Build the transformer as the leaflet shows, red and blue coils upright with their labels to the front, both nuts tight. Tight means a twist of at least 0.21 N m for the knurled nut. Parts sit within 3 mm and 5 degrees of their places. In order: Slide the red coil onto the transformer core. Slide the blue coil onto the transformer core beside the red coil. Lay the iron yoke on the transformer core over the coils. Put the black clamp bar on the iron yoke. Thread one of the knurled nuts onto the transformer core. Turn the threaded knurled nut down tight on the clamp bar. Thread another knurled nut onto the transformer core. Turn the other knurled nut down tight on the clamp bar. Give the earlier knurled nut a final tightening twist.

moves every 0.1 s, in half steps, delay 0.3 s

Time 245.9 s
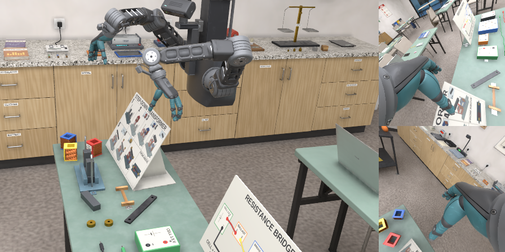C525 R405658750500599483429512569096t515488623i521606624m504606625r487607622e462622822 L487677656487599493412492547096t515512623i521394624m504394625r487393622e558618691

hold
R500496500 L500496500
R500484500e500484500 L500484500e500484500
R500468500e500466500 L500468500e500466500
R500454500e500456500 L500454500e500456500
R500446500e501458496 L500446500e500454502
R500448500e501458496 L500448500e500454502
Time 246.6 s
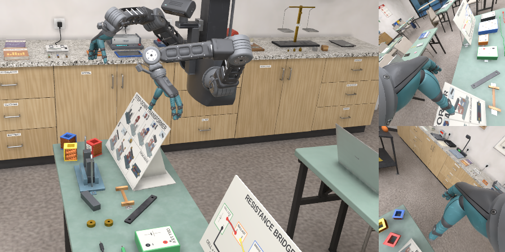C525 R405656750500599484429512569096t515488623i521606624m504606625r487607622e462621822 L487674656487599493412492547096t515512623i521394624m504394625r487393622e558617691

R500456498e500458498 L500454500e500456500
R500458500e500458500 L500458500e500458500
R500458500e500458500 L500460500e500458500
R500458500e500458500 L500458500e500458500
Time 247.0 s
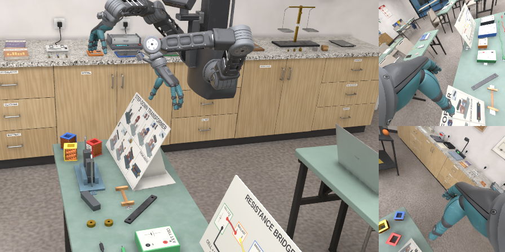C525 R405645750500599483429512569096t515488623i521606624m504606625r487607622e463612821 L487664656487599493412492547096t515512623i521394624m504394625r487393622e558608691

R500460500e500458500 L500458500e500458500
R500460500e500458500 L500460500e500460500
R500468500e499458502 L500470500e500460498
R500482500e497468505 L500484500e499472496
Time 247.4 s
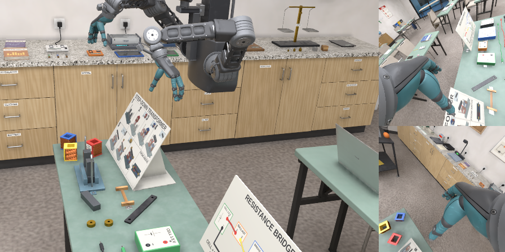C525 R405636750500599483429512569096t515488623i521606624m504606625r487607622e463603821 L487655656487599493412492547096t515512623i521394624m504394625r487393622e558599691

R500496500
hold
hold
hold
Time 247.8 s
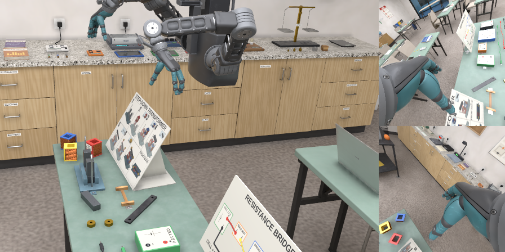C525 R405631750500599484429512569096t515488623i521606624m504606625r487607622e462595822 L487649656487599493412492547096t515512623i521394624m504394625r487393622e558591691

hold
B500506505
B500519518
B501535533
B502548544
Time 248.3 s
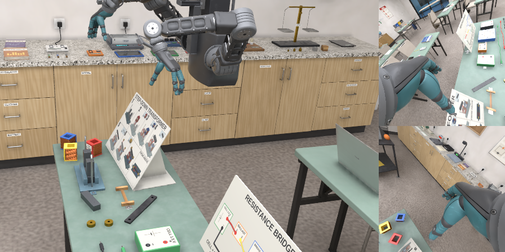C525 R405631750500599483429512569096t515488623i521606624m504606625r487607622e462595822 L487650656487599493412492547096t515512623i521394624m504394625r487393622e558591691

B503555549
B505553549
B506545542
B505531530
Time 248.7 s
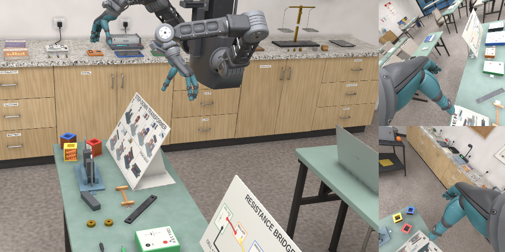C525 R414631728502599484423512563096t515488623i521606624m504606625r487607622e466595804 L504650641488599492409492540096t515512623i521394624m504394625r487393622e572591681

B503515514
B502509510
B504519519
B508535534
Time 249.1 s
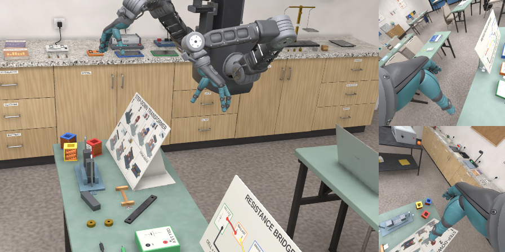C525 R431631694504599484416512553096t515488623i521606624m504606625r487607622e472595776 L530649618489599490405492529096t515512623i521394624m504394625r487393622e593591667

B512548545
B515553550
B517551549
B515542541
